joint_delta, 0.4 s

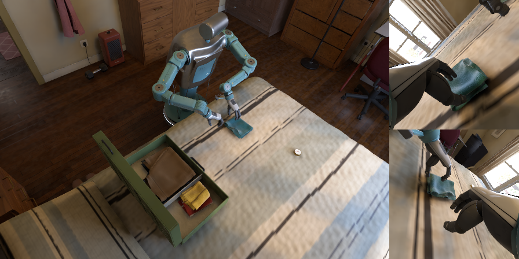R joints 88 66 -70 98 99 -53 -28, 594 -287 121, 5 6 -100, 61 79 7, 36, tips 15 21 124, 21 72 125, 4 72 125. L joints 98 -2 -100 87 31 -83 98, 595 -88 64, 19 -1 -98, -98 2 -19, 54, tips 15 -13 125, 21 -81 125, 4 -81 125. Torso joints 114. Base. Camera 1229 -1156 1409, -42 45 -79, 66 75 7

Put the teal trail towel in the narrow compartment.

R500499500499500500499501t500499501i500500500m500500500 L459502516486461501482501t500501500i500500500m500500500 B500500500
